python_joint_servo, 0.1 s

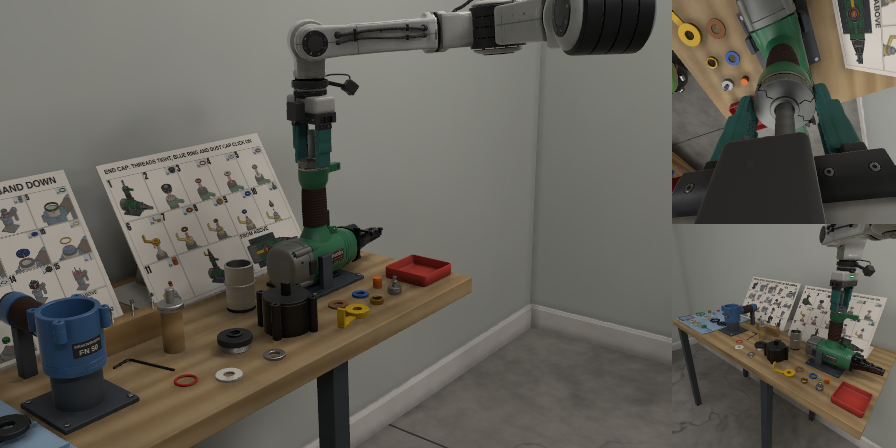R joints 31 85 -93 94 85 -87 -30, 906 91 254, 0 0 -100, 100 5 0, 57. Torso joints 486. Camera -342 912 555, 79 -55 -28, -58 -81 -3
arm.servo_j([0.539, 1.490, -1.621, 1.640, 1.485, -1.524, -0.516])
arm.gripper.move(0.057)
torso.move(0.486)

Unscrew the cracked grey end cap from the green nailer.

arm.servo_j([0.538, 1.490, -1.622, 1.637, 1.487, -1.522, -0.993])
arm.gripper.move(0.047)
torso.move(0.488)
